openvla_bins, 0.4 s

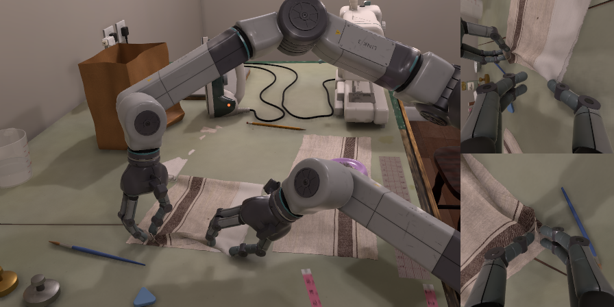R -166 151 940, -3 92 38, -81 20 -55, 9, tips 0 -13 145, 12 13 147, -12 13 147. L -9 166 870, -64 50 59, 75 59 31, 32, tips 0 25 145, 12 -24 147, -12 -24 146. Camera 564, -6 -89 -44

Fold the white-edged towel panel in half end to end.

128 128 128 128 128 128 1 128 133 128 128 124 128 128 124 128 128 128 128 128 128 128 71 128 127 129 128 128 128 128 128 128
